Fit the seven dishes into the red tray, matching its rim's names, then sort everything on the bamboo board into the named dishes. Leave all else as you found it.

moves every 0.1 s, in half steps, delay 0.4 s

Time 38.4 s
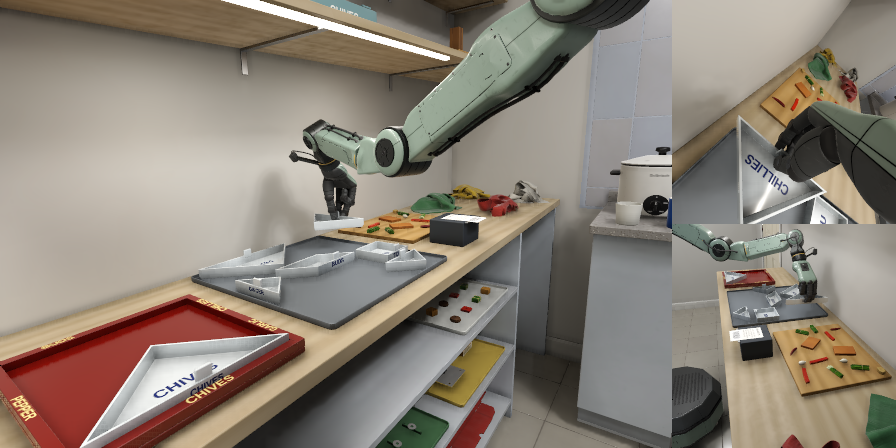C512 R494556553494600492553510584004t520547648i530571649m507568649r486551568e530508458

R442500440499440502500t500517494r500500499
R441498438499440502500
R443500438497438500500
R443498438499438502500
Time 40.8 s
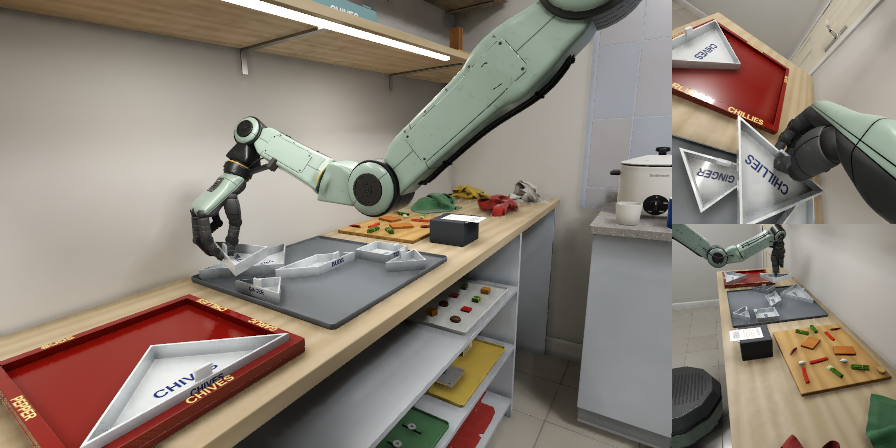C512 R433556463507600506419509442004t520547648i530571649m507568649r486552567e515521431

R475498414498440499500
R476500417498442499500
R478502423500446500500
R486512444500460500500
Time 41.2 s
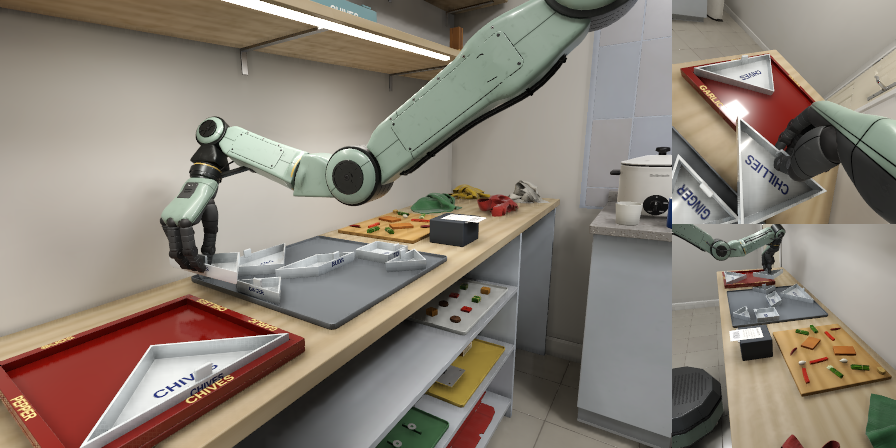C512 R426556441504600508460509409004t519547648i530571649m507568650r486552567e505514426

R491522467500476500500
R496518488
R500504497499498502500
R500498500
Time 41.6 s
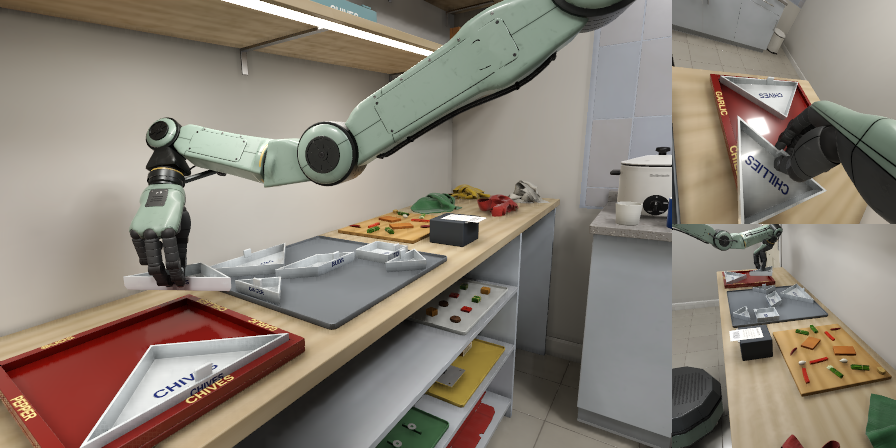C512 R420557423500600509504509400004t519547648i530571649m507568649r486552567e494504417

R500498500500500500500
hold
hold
hold
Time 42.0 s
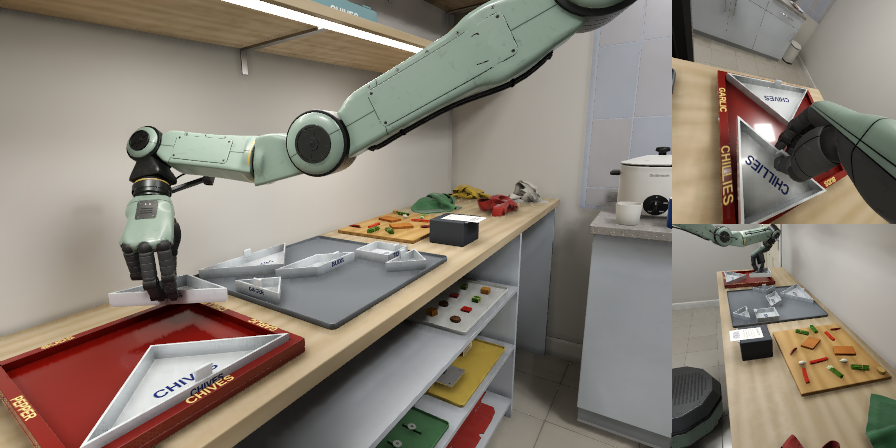C512 R419560418499600509515509402004t519547648i530571649m507568649r486552567e491501415

R500500500503498500500
R500502497504496501500
R500502497504496501500
R500502497504496498500
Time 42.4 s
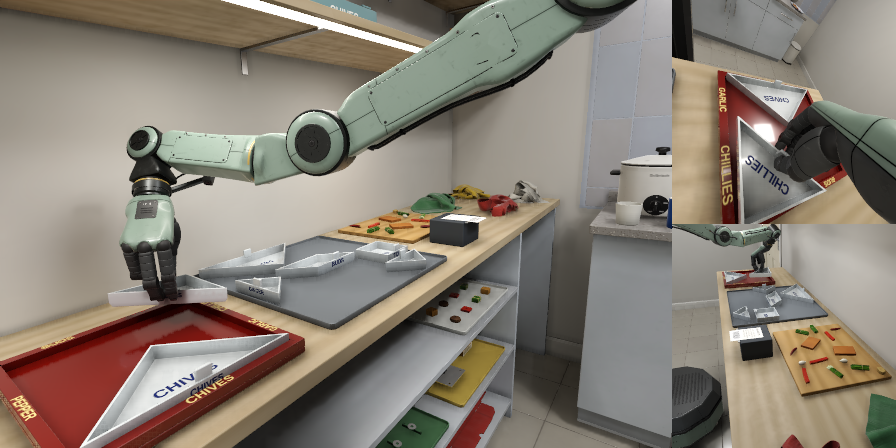C512 R419560418499600508515508402004t519547648i530571649m507568649r486552567e491500415

R498502499
R500502500503498500500
R500504500504496501500
R501508498
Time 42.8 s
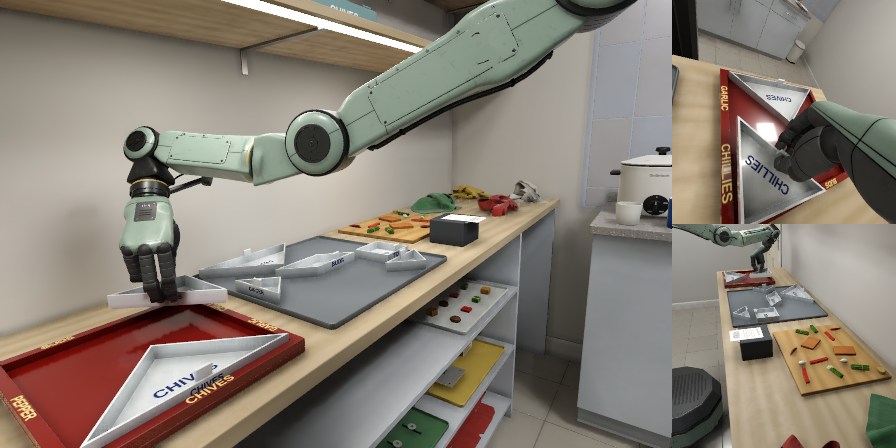C512 R419561418499599511518511402004t519547648i530571649m507568649r486552567e491500414

R500512497
R501518498
R500520500
R500524500
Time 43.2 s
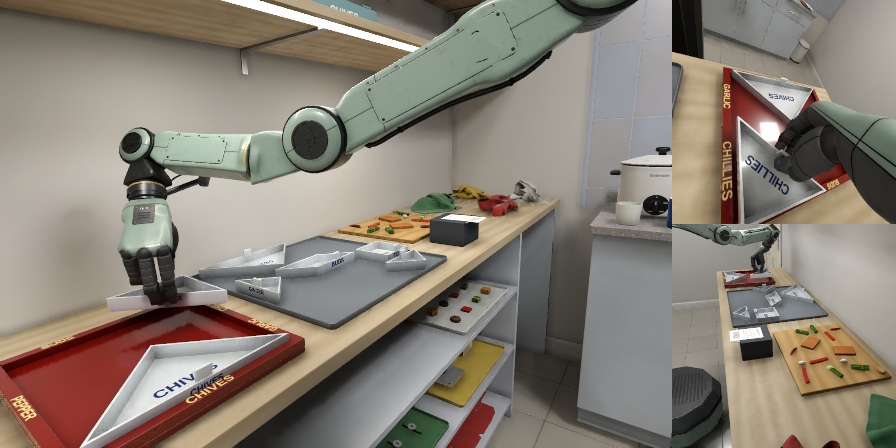C512 R419562418499599513520513403004t519547648i530571649m507568649r486552567e490499413

R500524500
R500522503
R498518506
R499508504
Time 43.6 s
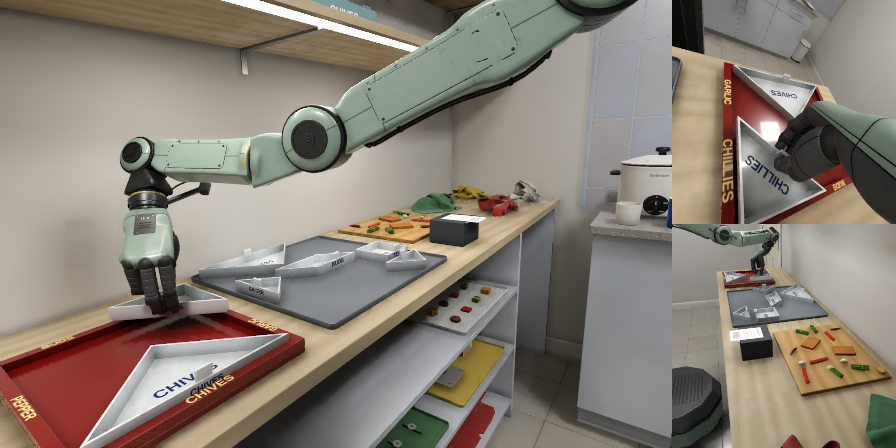C512 R419567417499599513520513403004t519547648i530571649m507568649r486552567e490499413

hold
R500500500
hold
hold
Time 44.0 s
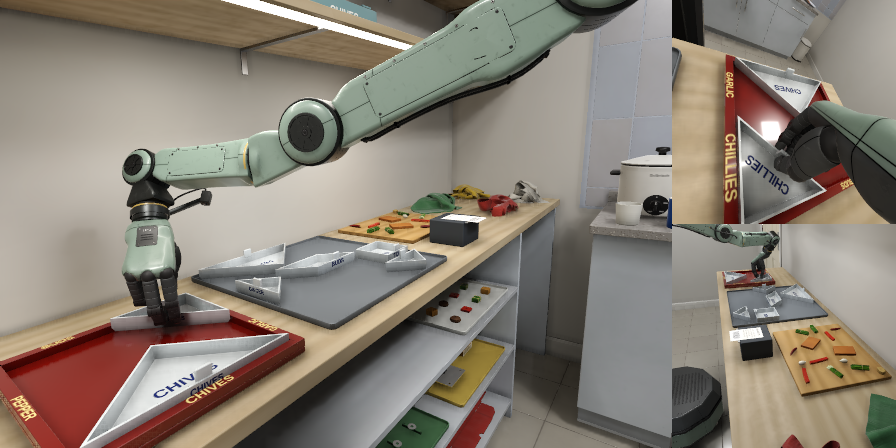C512 R419572418499599513520513403004t519547648i530571649m507568649r486552567e489496414

Rt498512496i500495499m500492497
Rt499504499i500498500m500497499
Rt500499500i500501500m500501500
hold
Ri500501500m500501500
Rt500500499i500501500m500501500
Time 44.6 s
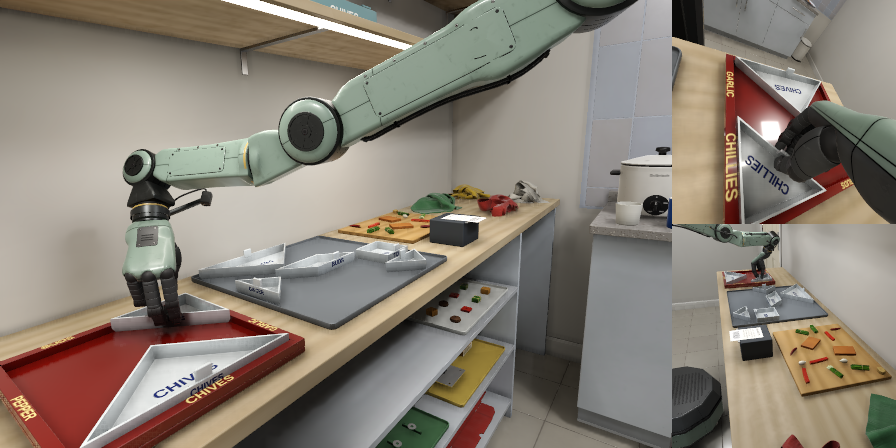C512 R419571418499599513520513403005t519546648i530571649m507568650r486552567e488496414

Rt500497500i500503500m500503500
Rt500492500i500506500m500506500r500499504
Rr500499506
Ri501503500r500499507
Rm501501500r500499507
Ri501499501r500499506
Ri500498501r501498505
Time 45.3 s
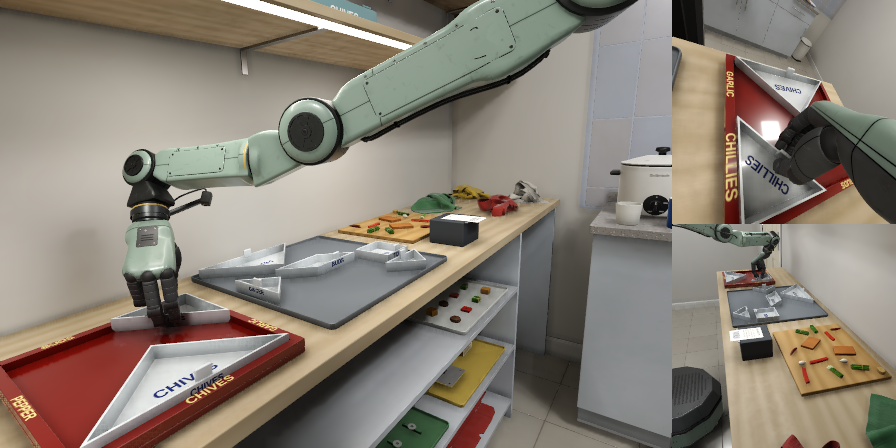C512 R419572418499599513520513403011t519543648i530574649m507571650r486552567e488496414

hold
hold
R502472501t500498501i500502500m500502500
R502444504500502500500t500494501i500505500m500506500
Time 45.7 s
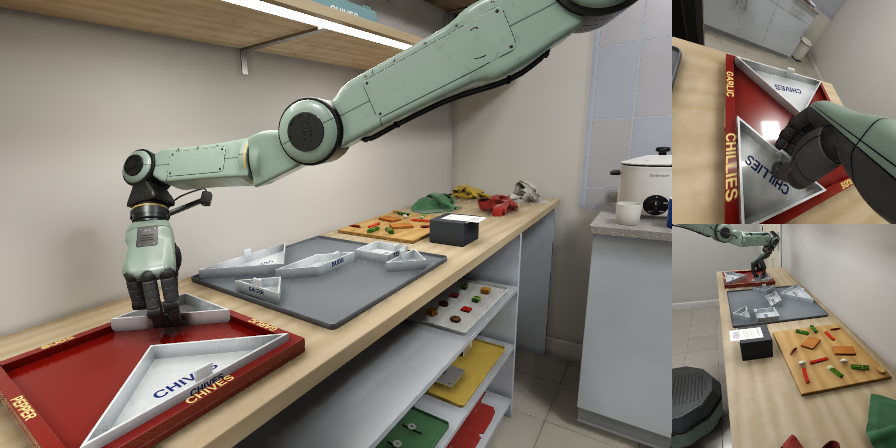C512 R419572418499599513520513403021t519537648i531578649m508576650r486550576e488496414

R508440516500512500500t500491500i500509500m500509500
R519448533498526499500t500489500i500510500m500511500
R531468554497544498500t500489500i500511500m500511500
R541488570497558500500t500489500i500511500m500511500
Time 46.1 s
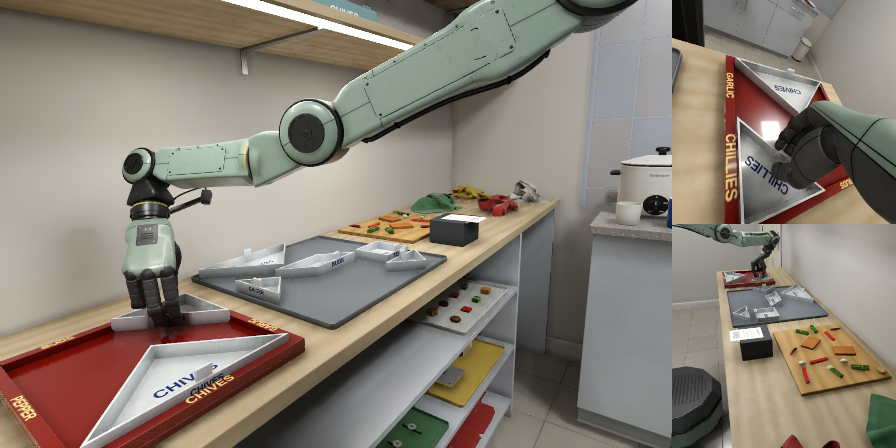C512 R419569418499599513520513403021t519536648i531576650m508576650r487548580e489498414

R547498580497566500500t500489500i500511500m500511500
R547500580496568499500t500488500i500511500m500511500
R547502580496568502500t500488500i500511500m500511500
R548502578496568502500t500488500i500511500m500511500
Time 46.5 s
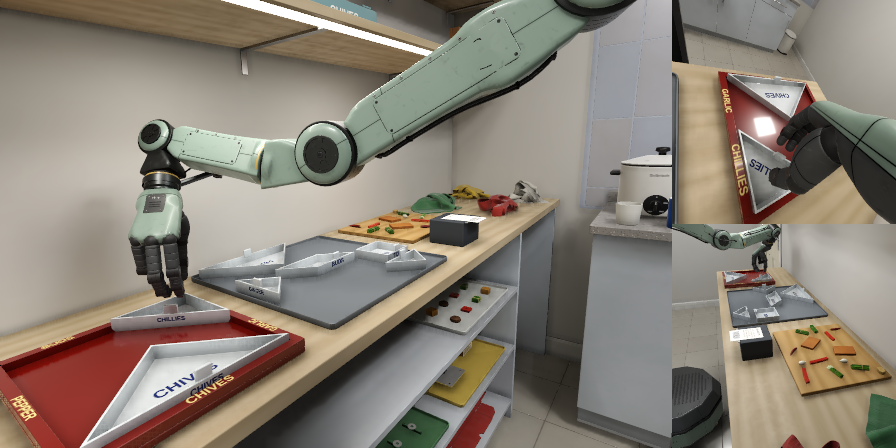C512 R421558423501599513507513401041t519526649i531586650m508586650r487548580e496506417

R552500579497566500500
R555500578499566502500
R557502575499566504500
R561502573500566503500
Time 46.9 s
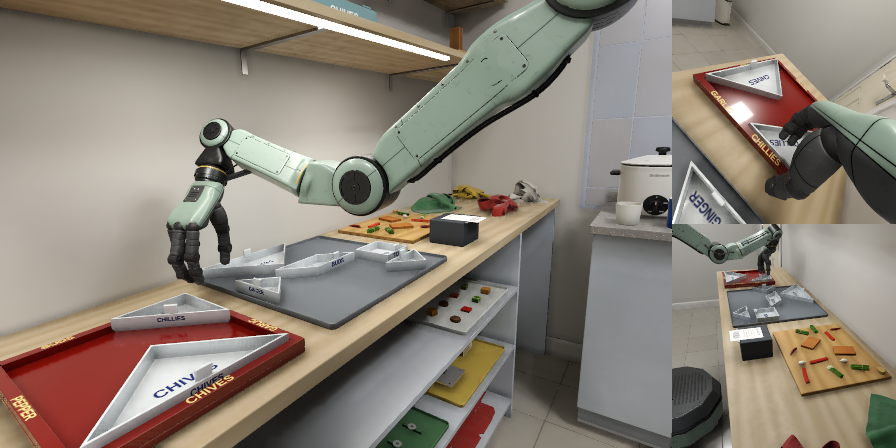C512 R431557440505599508458510410069t519512649i531600650m508600650r487548580e511521425

R562500571500566503500
R565500568500566503500
R569502566500566503500
R570502567500566503500
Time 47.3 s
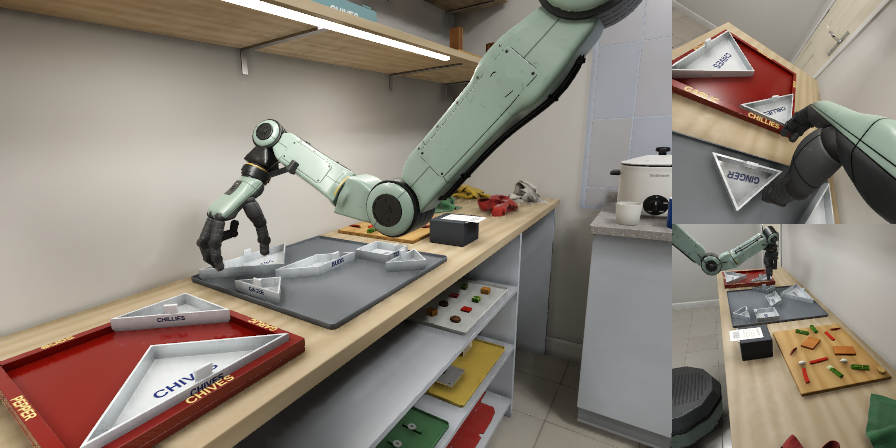C512 R444558459506600502415506448088t519502649i531609650m508609650r487548580e526531428

R571500565503566502500
R573500564503566502500
R569504561503564502500
R563510557503558500500
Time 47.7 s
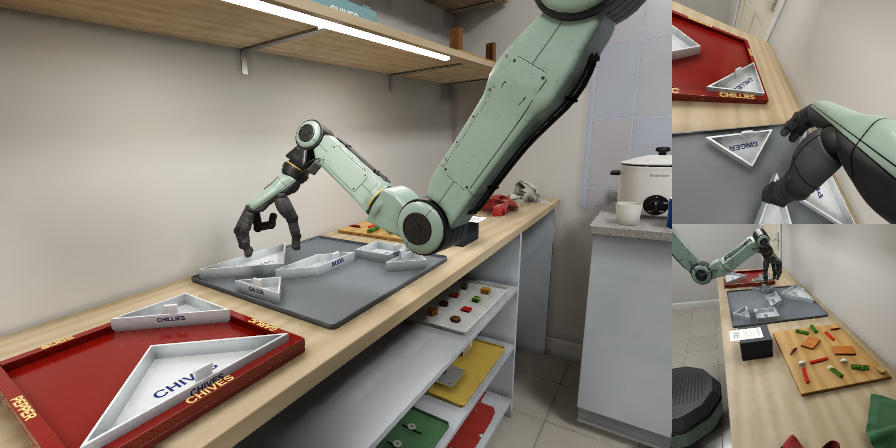C512 R457558472504600499401504490088t519502649i531609650m508610650r487548580e539539426

R546524540503540500500
R525538523503524500500
R509528509
R502510501502502497500
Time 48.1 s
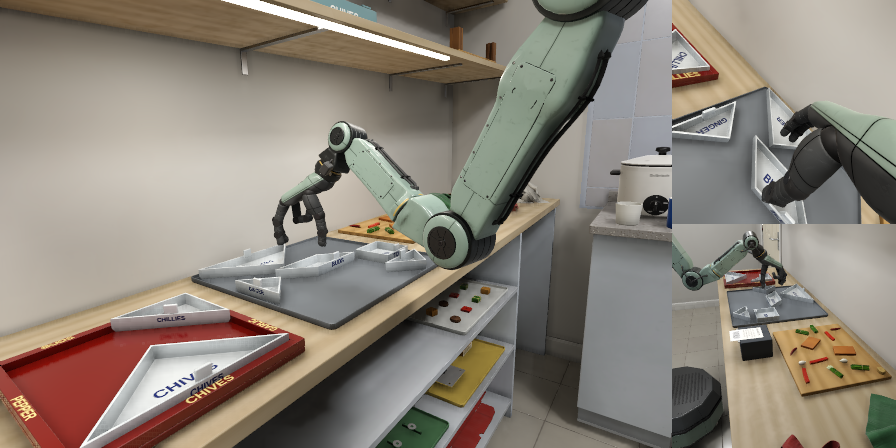C512 R475558488500600499411500546088t519502649i531609650m508610650r487548580e549545422

R500502500
hold
R500502500
R498512499
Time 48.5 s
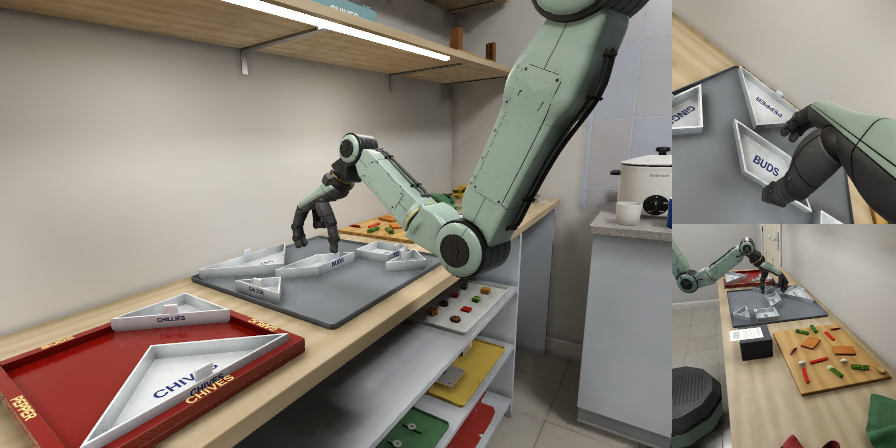C512 R481563494499600500423500564088t519502649i531609650m508610650r487548580e553547418

R497524500
R497530500
R500530500
R501530498
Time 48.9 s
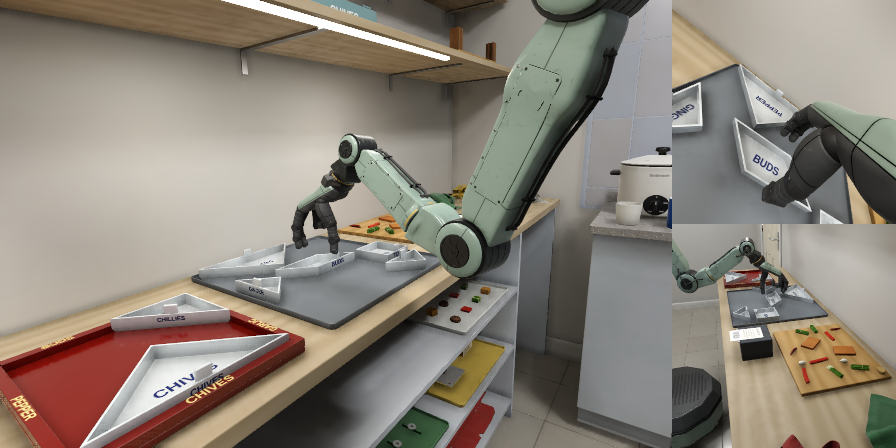C512 R482564495500600500423500564088t519502649i531609650m508610650r487548580e553547418

R501526498
R500516500
hold
R500500500
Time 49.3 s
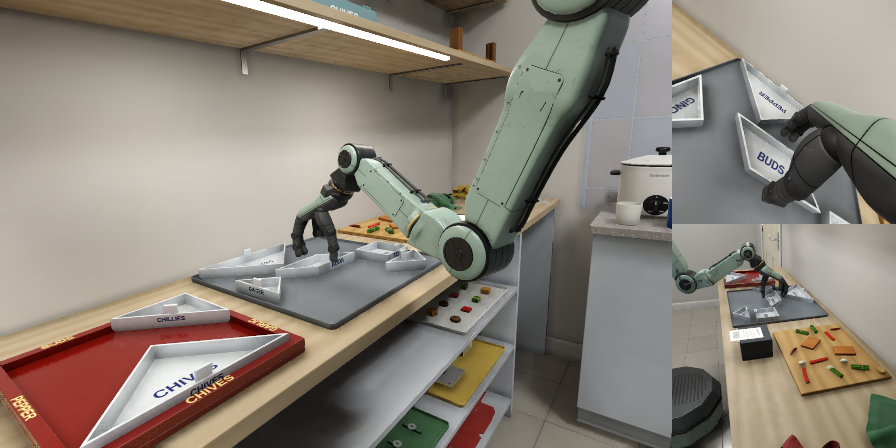C512 R481570495500600500423500564088t519502649i531609650m508610650r487548580e554548416

hold
Ri500501500m500499500
Rt501504500i500498500m500495500
hold
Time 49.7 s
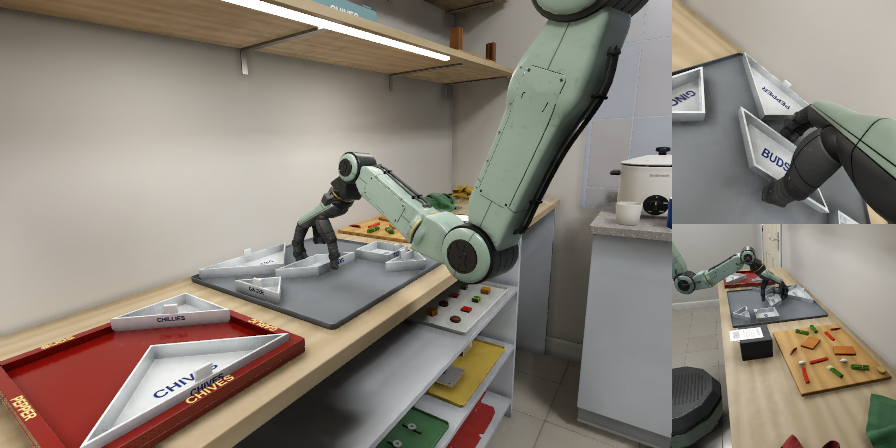C512 R481574495500600500423500564088t519502649i531609650m508610650r487548580e555549415

Rm500495500
Rt500504500i500497500m500495500
Rt500504500m500495500
Rt500504500i500497500m500495500
Rt500504500i500497500m499500500
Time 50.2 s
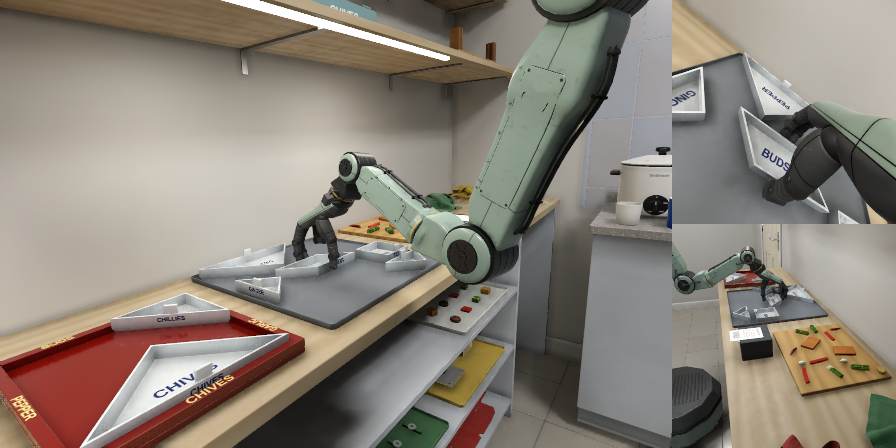C512 R481574494500600500423500564082t520505649i531608650m508605650r487548580e555549415

Rt500504500m500501500
Rt500499500i500497500
Ri500497500
Ri500497500
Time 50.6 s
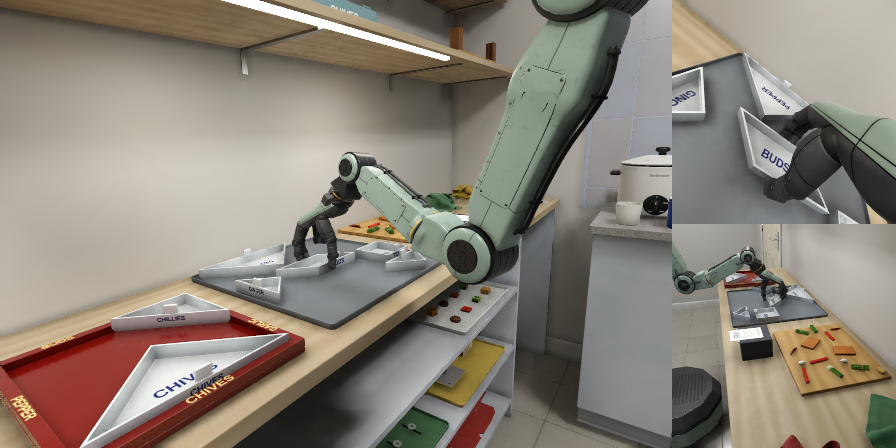C512 R481574494500600500423500564074t520509649i531605650m508600650r487548580e555549415

Ri500496500
Ri500501500
Rt500510499i500497499m500495499r500501499
Rt501521498i499492499m500490498r500500497
Rt502530497i499487499m499486498r500500496
Rt502527497i499487499m499487498
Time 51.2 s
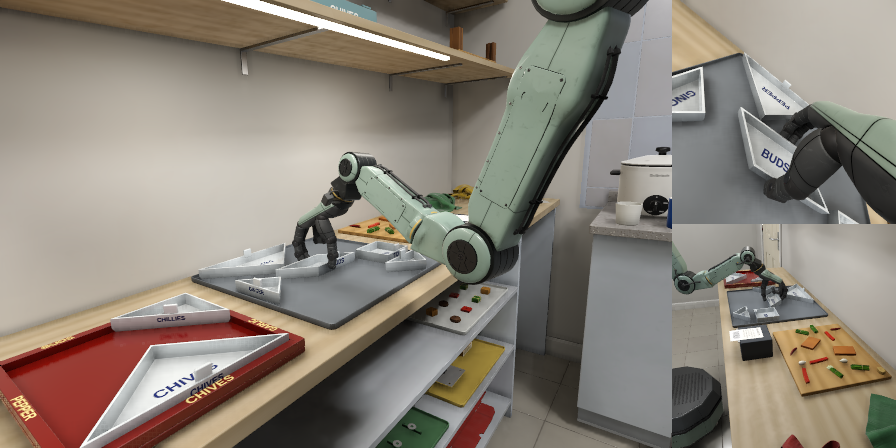C512 R481574495500600500423500564073t520509649i531600650m508602650r487548580e555549415

Rt502529496i499484499m499484497r500500496
hold
Rt501529496r500500497
R500496500m500484497r500501497
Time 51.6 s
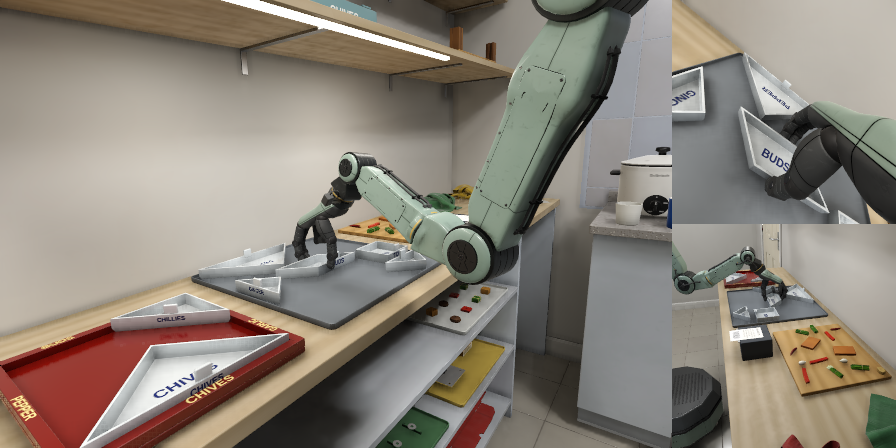C512 R481574494500600500423500564067t520513649i530600650m508600650r487548576e555549415

R500478500
R500454500r500501497
R500438500
R497434498r499501498
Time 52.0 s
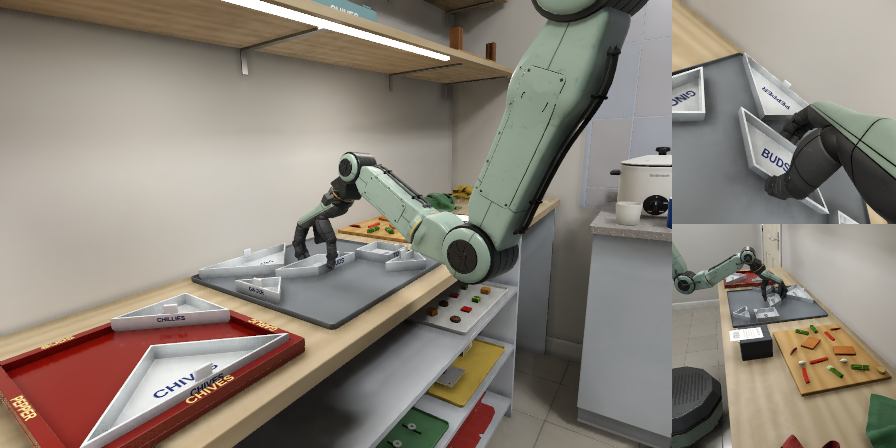C512 R481574494500600500423500564067t520513649i530599650m508599650r487548573e555549415

R484442484
R468458465
R446476442r500502499
R428490422
